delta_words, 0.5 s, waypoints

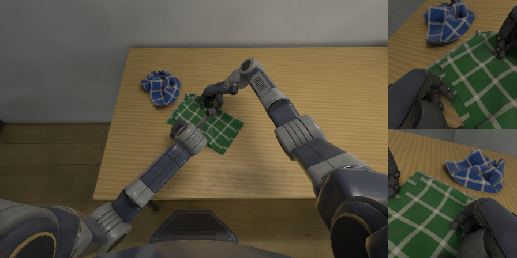R 65 664 479, -14 95 -29, -90 1 45, 28, tips 15 17 124, 15 77 125, 6 43 74, -10 41 66, -21 39 59. L -11 661 352, 31 94 15, 68 -11 -72, 28, tips 15 -17 125, 15 -76 125, 6 -44 74, -10 -40 66, -21 -39 60. Base. Head 0 60. Camera 1479, 0 87 50, 100 0 0

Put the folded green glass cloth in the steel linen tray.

R right 1 down 2 near 1 tipaway 0 open 1t500500501i500502500m500500500r500500500l500500499 L left 5 down 1 away 9 open 1t500500500i500500500m500500500r500500500l500500500 E500500
